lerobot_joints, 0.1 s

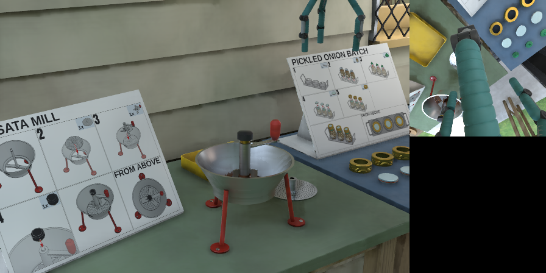R joints -35 7 30 96 -17 63 10, 528 267 332, 0 0 -100, 0 -100 0, 128. Torso joints 889. Base. Camera -535 1293 616, 80 -50 -34, -53 -85 0
{"j1.pos": -35.0, "j2.pos": 7.5, "j3.pos": 30.1, "j4.pos": 96.2, "j5.pos": -17.0, "j6.pos": 62.9, "j7.pos": 10.5, "grip.pos": 100, "t1.pos": 889.0, "forward.pos": 0.0, "left.pos": 0.0, "turn_left.pos": 0.0}

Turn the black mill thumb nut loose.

{"j1.pos": -35.0, "j2.pos": 7.5, "j3.pos": 30.1, "j4.pos": 96.2, "j5.pos": -17.0, "j6.pos": 62.9, "j7.pos": 10.5, "grip.pos": 100, "t1.pos": 889.0, "forward.pos": 0.0, "left.pos": 0.0, "turn_left.pos": 0.0}
